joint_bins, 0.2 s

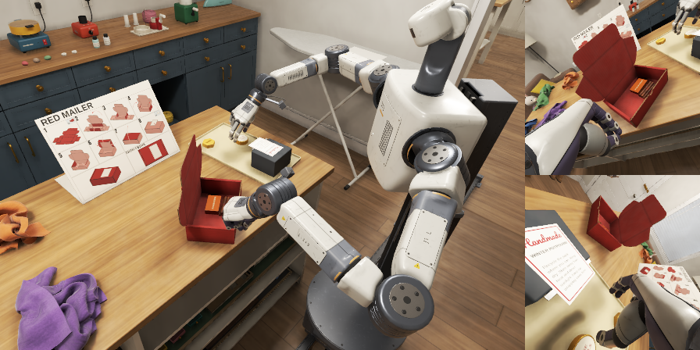R joints 61 75 -74 102 92 -38 -44, 551 -348 907, 27 -12 -95, 52 85 4, 68, tips 15 5 125, 24 88 125, 6 88 125, -10 40 66, -21 39 60. L joints 54 59 -54 116 69 -63 24, 520 196 966, -6 -12 -99, -88 48 0, 0, tips 15 -41 124, 23 -50 125, 6 -50 125, -10 -41 60, -21 -40 55. Torso joints 702. Base. Camera 512 856 1683, -4 -77 -63, -100 1 5

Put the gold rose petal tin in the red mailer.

119 141 131 121 146 136 110 181 128 128 128 128 128 128 128 128 128 128 128 128 128 128 128 128 128 128 128 128 128 128 0 128 128 128 128 128 128 128 128 128 128 128 128 128 128 128 128 128 128 128
